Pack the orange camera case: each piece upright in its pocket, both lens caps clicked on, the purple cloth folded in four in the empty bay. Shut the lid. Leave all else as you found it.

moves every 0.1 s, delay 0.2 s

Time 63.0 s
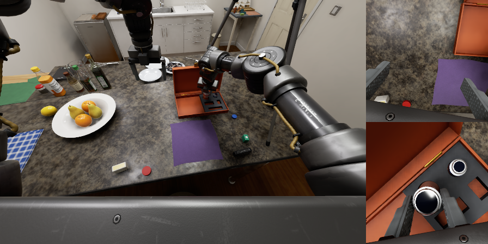C554 R534636408512593535594500467040e553551333 L460583371500600500600500500110e425499318 E500554

R503510504
R501506501
R500504500
R499503499
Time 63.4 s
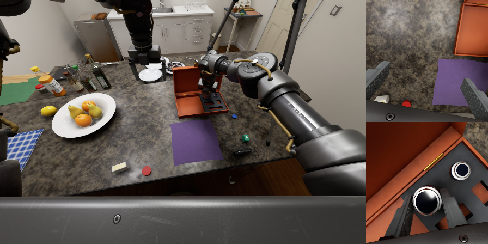C554 R535640410512593535594500466040e551555333 L460583371500600500600500500110e425500318 E500554

R500503500
R500504500
R500504500
R500503500
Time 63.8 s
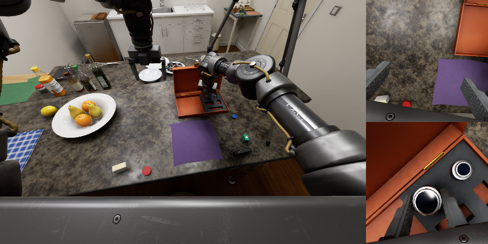C554 R535641410512593535594500466040e550556333 L460583371500600500600500500110e425500318 E500554

hold
hold
R500500499
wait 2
R500502500
